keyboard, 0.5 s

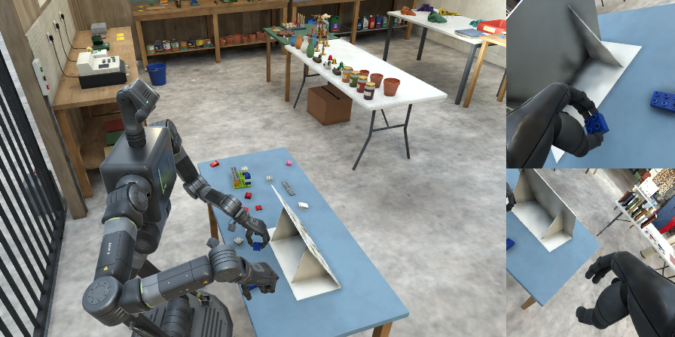R -8 894 698, 0 100 0, 84 0 54, 48, tips 14 15 124, 24 78 125, 6 78 125, -10 40 66, -22 39 60. L -10 1159 1142, 1 100 0, -99 1 11, 25, tips 15 -25 124, 24 -65 125, 6 -65 125, -10 -41 58, -21 -41 52. Base. Camera 1260, -1 56 83, 100 3 0

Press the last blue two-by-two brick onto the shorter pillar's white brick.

L> a16 r14 w136 q22 x14 ring 0 -1 -1 little 0 -1 -2
